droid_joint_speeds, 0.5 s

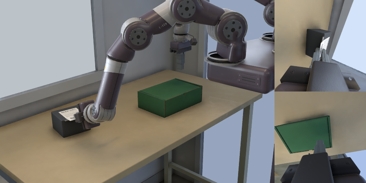R joints -16 50 -5 110 0 25 18, 451 -76 947, 0 0 -100, -4 -100 0, 0. L joints 52 64 41 57 -72 -58 108, 505 472 862, 89 -17 -43, 42 -8 90, 9. Torso joints 789. Base. Camera -543 1196 1426, 67 -66 -35, -71 -70 -3

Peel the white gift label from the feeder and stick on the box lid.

[0.00, 0.01, 0.00, -0.01, 0.00, 0.01, 0.01, 1.00, 0.00, 0.00, -0.01, 0.00, 0.00, 0.00, 0.01, 1.00, -0.001, 0.000, 0.000, 0.000]
